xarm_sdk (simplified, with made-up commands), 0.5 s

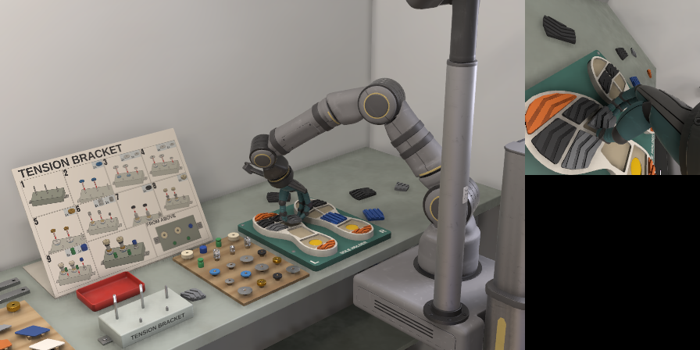R 452 116 50, -2 9 -100, -6 -99 -9, 35, tips 12 15 104, 18 63 105, 3 61 105. Base. Camera -843 1229 844, 73 -57 -37, -63 -78 -4
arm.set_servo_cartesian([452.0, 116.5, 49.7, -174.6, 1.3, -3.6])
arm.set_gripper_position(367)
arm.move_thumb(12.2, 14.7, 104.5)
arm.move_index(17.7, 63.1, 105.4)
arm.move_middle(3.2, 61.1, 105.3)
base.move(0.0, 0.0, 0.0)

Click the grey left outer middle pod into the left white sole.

arm.set_servo_cartesian([452.3, 116.8, 45.3, -174.1, 1.3, -3.5])
arm.set_gripper_position(206)
arm.move_thumb(12.8, 26.7, 102.6)
arm.move_index(17.1, 54.7, 103.6)
arm.move_middle(3.4, 57.1, 104.3)
